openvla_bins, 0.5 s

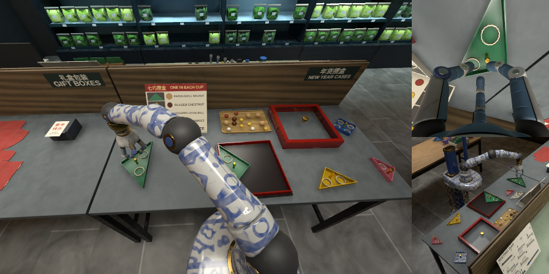R -329 69 796, -2 61 79, -100 2 -5, 27, tips 0 -22 147, 19 11 147, -19 11 146. Base. Camera 750, 0 -65 -76

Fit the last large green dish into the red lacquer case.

117 138 140 130 116 113 49 128 128 128 128 128 128 128 128 128 128 128 128
